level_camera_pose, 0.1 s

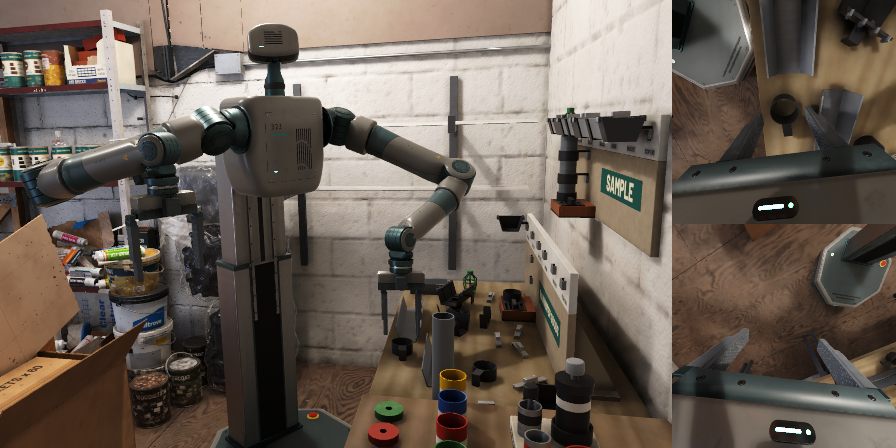R -372 299 1131, 0 100 0, 74 0 67, 128. L 168 577 1431, -1 99 -12, 100 0 -9, 78. Base. Camera 640, -1 18 98, 100 3 0
R407575533500600500574500567128 L542644608499599488600500491078 B500500500

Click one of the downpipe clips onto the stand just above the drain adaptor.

L542645608
